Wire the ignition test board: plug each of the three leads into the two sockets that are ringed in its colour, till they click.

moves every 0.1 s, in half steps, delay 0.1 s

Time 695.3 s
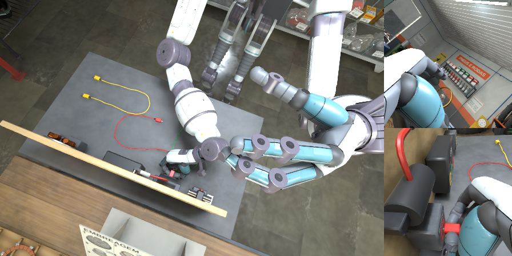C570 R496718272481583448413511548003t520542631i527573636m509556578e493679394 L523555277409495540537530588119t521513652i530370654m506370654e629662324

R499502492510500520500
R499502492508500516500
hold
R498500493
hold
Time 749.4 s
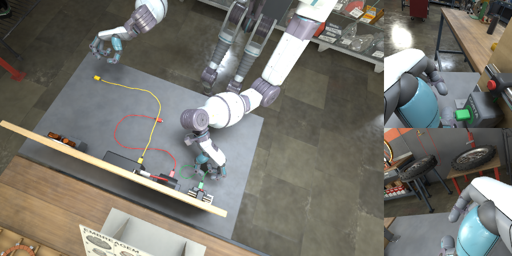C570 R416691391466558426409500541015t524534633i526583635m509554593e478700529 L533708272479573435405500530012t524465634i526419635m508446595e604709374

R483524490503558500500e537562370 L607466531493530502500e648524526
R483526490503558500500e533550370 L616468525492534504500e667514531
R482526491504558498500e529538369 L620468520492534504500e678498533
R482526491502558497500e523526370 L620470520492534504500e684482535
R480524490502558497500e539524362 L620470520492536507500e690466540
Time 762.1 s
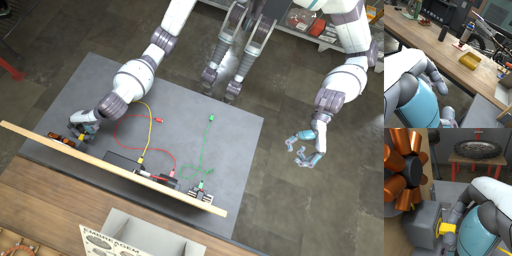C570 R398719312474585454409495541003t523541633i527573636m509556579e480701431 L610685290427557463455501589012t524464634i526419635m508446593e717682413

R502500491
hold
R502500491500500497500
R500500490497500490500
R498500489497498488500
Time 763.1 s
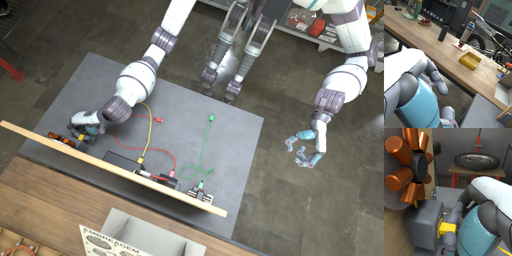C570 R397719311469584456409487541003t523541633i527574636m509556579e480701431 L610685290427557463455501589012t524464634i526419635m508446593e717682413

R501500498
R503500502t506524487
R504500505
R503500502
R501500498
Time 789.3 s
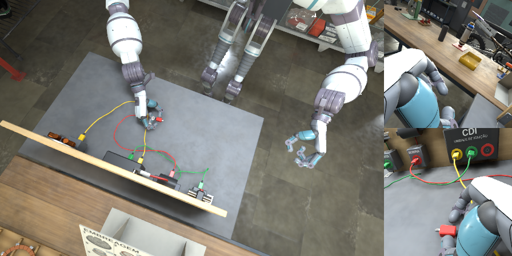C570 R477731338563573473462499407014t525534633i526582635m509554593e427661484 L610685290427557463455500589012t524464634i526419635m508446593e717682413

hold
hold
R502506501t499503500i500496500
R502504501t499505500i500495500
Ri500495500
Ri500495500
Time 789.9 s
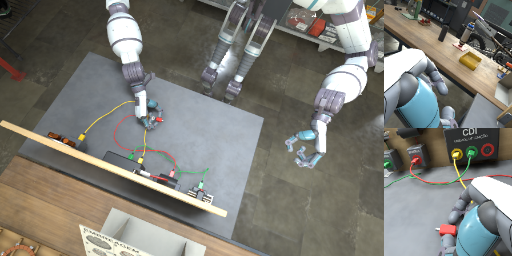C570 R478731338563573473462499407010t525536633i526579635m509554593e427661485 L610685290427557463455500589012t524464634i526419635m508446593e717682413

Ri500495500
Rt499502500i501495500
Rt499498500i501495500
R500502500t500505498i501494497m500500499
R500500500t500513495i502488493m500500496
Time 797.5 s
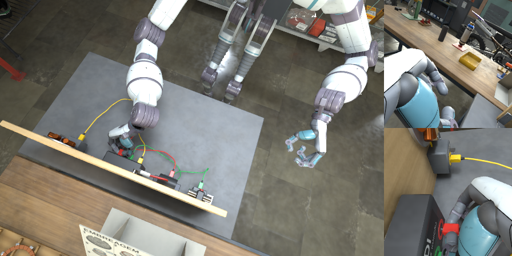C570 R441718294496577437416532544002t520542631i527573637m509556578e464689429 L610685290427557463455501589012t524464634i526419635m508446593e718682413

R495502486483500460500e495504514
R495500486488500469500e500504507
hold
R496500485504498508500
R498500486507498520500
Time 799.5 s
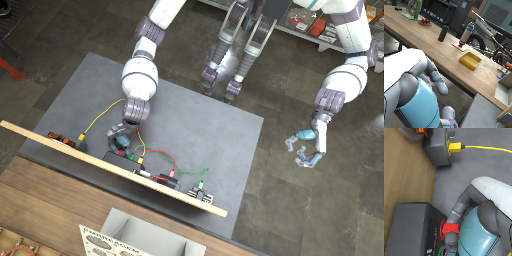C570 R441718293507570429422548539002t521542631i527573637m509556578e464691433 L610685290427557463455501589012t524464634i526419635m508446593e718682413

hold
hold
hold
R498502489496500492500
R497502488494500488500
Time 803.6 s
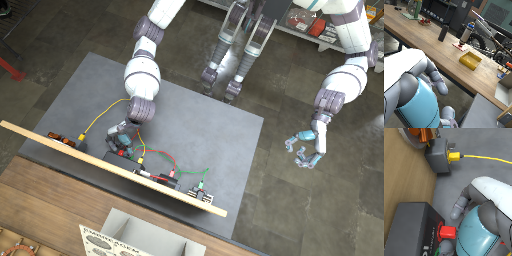C570 R441715295501572430418540540027t524526634i525591635m508554596e462691434 L610685289427557463455500589012t524464634i526419635m508446593e718682413

R519450567498498523500e471500556
R524442578497496530500e468500566
R529436584496492535500m500500499e465496574
R531436586496488535500e461490576
R529440577496486532500e461486571
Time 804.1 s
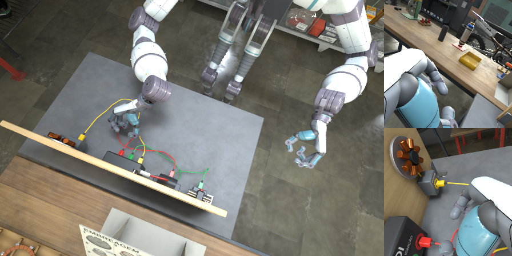C570 R446701314485568428410520538027t524525633i525591635m509555593e455691450 L610685290427557463455500589012t524464634i526419635m508446593e718682413

R524450565495488526500e467484560
R515464546496492519500
R510476530498494513500
R505490514
hold
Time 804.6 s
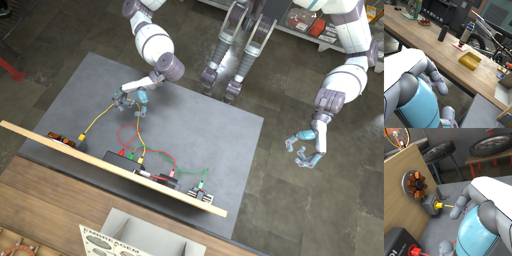C570 R451689330478561424404501529027t524525633i525591635m509555593e447688464 L610685290427557463455500589012t524464634i526419635m508446593e718682413

hold
hold
hold
hold
hold
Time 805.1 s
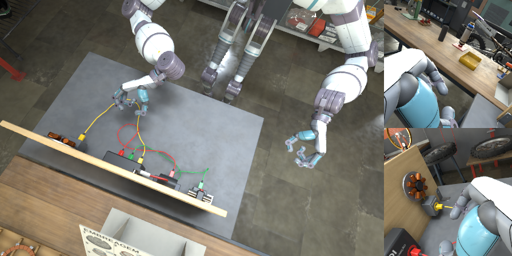C570 R451688330478561424404500529027t524525633i525591635m509555593e447688465 L610685290427557463455500589012t524464634i526419635m508446593e718682413

hold
hold
hold
hold
hold
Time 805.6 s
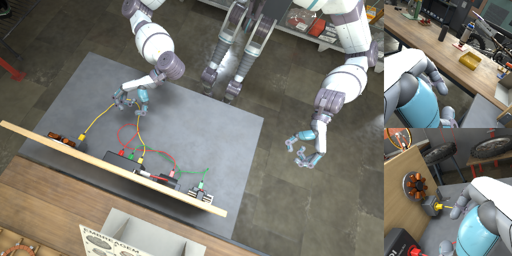C570 R451688330478561424404500529027t524525633i525591635m509555593e447688465 L610685290427557463455500589012t524464634i526419635m508446593e718682413

done
